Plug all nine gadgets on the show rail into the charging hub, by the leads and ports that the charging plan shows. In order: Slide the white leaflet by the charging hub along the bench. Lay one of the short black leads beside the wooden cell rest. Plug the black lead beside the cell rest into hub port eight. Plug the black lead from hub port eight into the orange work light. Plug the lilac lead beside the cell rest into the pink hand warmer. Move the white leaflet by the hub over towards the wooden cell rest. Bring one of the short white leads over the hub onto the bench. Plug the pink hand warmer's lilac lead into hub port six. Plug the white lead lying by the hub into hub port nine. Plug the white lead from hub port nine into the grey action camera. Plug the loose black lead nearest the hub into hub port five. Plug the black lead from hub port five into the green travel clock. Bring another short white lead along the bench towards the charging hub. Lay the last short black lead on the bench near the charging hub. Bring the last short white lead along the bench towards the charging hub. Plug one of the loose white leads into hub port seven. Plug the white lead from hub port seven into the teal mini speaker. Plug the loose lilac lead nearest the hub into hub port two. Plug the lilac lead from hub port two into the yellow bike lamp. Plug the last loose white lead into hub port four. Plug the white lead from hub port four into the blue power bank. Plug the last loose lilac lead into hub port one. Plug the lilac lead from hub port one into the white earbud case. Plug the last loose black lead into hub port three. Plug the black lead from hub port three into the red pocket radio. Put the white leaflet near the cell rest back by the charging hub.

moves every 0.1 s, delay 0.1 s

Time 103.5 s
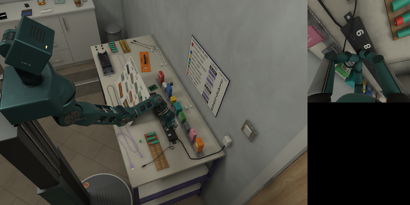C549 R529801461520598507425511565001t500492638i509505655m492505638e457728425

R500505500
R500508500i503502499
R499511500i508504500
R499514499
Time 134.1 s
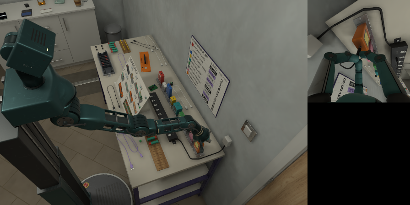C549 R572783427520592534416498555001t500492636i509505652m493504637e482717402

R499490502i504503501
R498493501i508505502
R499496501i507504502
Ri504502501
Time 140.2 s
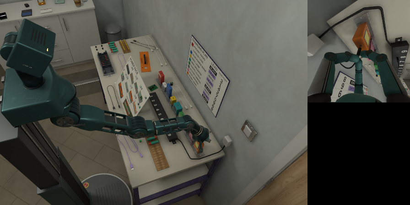C549 R571783427523591535417500556003t500492636i512507653m493504637e480719402

Ri497498499
R499500500
R499500500i497498499
hold
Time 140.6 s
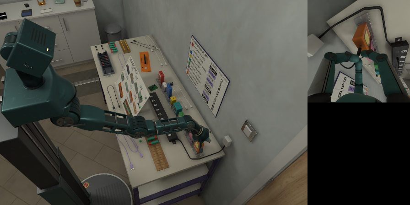C549 R572783427522591535417499556003t500492636i512507653m493504637e481719402

hold
R500501500
R500502500
R499503500
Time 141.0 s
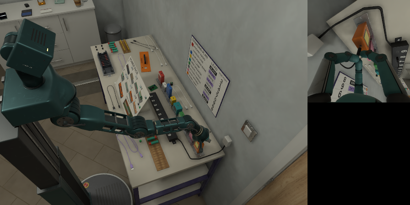C549 R571783427522591535417499556002t500492636i511506653m493504637e481719402

R499504500
R499505500i499499500
R500506500
hold
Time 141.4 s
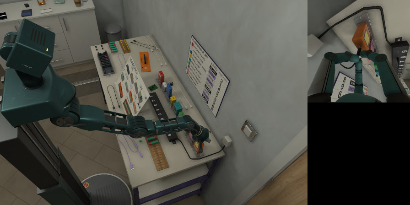C549 R571784427523591535417499556002t500492636i511506653m493504637e481719402

hold
Ri499499499
hold
hold
R498502500
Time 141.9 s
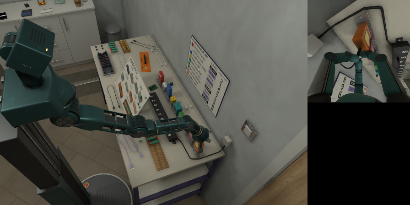C549 R572784427523591535417499556002t500492636i511506653m493504637e481718402

R498500500
R500499500
R501499501
hold
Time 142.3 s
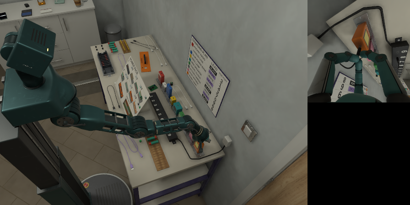C549 R572784427522591535417499556002t500492636i511506652m493504637e481719402

Ri499500500
hold
hold
hold
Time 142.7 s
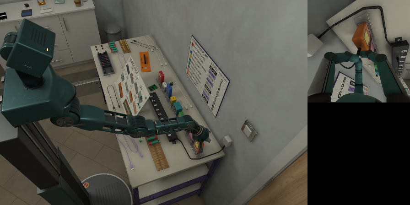C549 R571783427522591535417499556002t500492636i511506653m493504637e481719402

R500500501
R500501501i499499500
R500503501
R500504500
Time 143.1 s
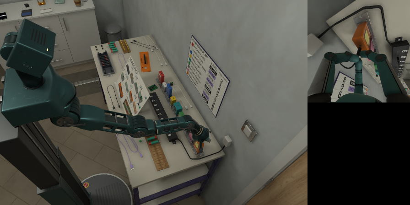C549 R572783427522591535417499556002t500492636i511506653m493504637e481718402

R499505500
hold
Ri500500499
hold
hold
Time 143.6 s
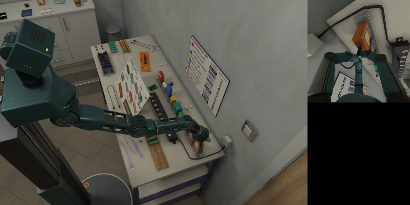C549 R572784428523591535417499556002t500492636i511506653m493504637e481718403

R499503498503500499500
R498502497505500498500i499499500
R498503497i498499500
R499505499
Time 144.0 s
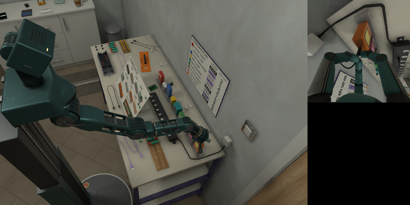C549 R572784427525589538417499556002t500492636i511506652m493504637e480721401

R499507500
R499508500
Ri500500499
R499508499
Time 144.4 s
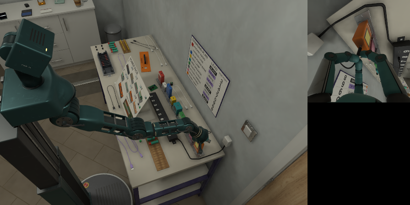C549 R572784427525589539417499556002t500492636i511506653m493504637e480721401

hold
Ri499499500
R498508499i498499500
R498510499i497498501
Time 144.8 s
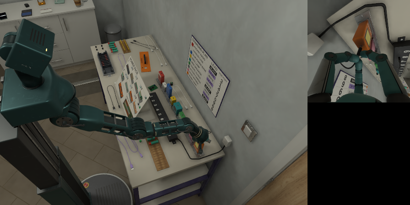C549 R572784427525589539417499556002t500492636i511506652m493504637e480721401

R498512499
R497513499i499500500
R497514498i499500498
Ri499500497
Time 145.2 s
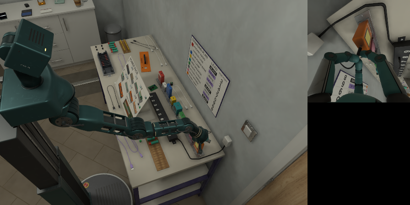C549 R572784427526588539417500556002t500492636i511506653m493504637e480720401

R498514498i499499497
R497514498i498499497
Ri497498498
R496513498i496497500
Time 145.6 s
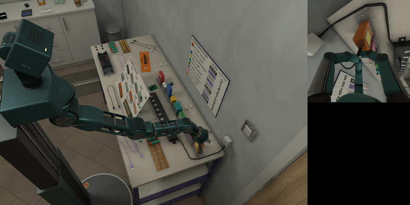C549 R572784427526588539417500556003t500492635i512507651m493504636e480720401

R497508499i498499502
R498503499i496498502
R499499499
R500495500
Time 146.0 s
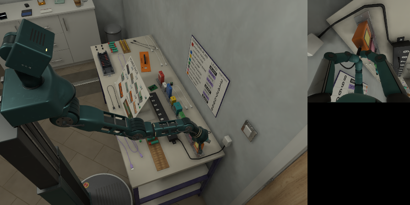C549 R571784427525589539417499556002t500492636i510506653m493504637e479721401

R500491500i498499499
R500489501i498499497
R499493500i501501498
Ri503502498
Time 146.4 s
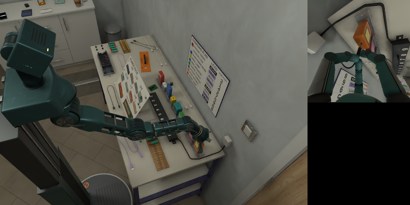C549 R571781427524589539417499556002t500492637i511506653m493504637e479722401

Ri502501498
Ri500500498
Ri498499498
Ri495497500
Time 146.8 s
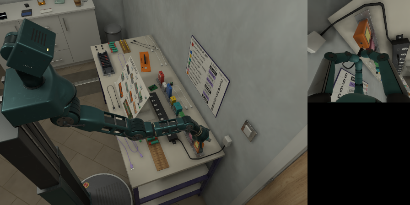C549 R572781427524589539417498556004t500492637i513507651m493504637e479722401

hold
R500501499500498497500
R500502499499496495500i499500500
R500503499499496494500
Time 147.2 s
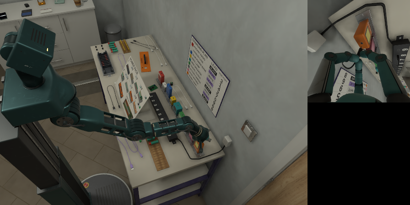C549 R571781427526588539416501554002t500492637i511506652m493504637e478722400

R500503499499496494500i499500500
R499503499499496494500
R500503499499496494500i498499500
R500503500499497496500
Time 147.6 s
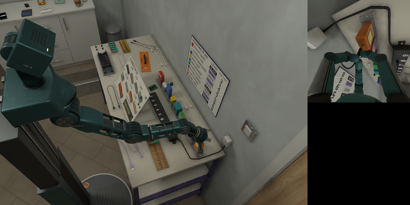C549 R572782426531587539413509549002t500492637i511506653m493504637e475727399

R500504500i497498499
R500504500
R500504500
R500504500
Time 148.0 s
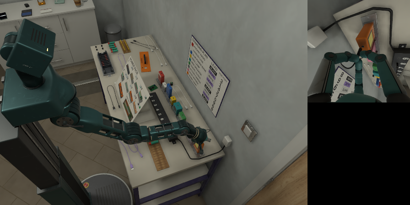C549 R572783426532586539413511547002t500492637i510506653m493504637e473728399

R500505500i500500499
R500506500
hold
hold
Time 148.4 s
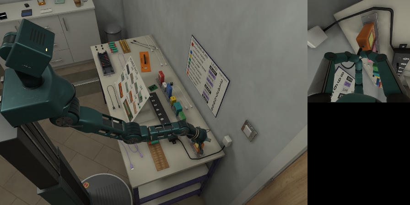C549 R572783426533586539413512547002t500492636i511506652m493504637e474727399

hold
R499501500
R498498500
R499497500499500503500i499500500
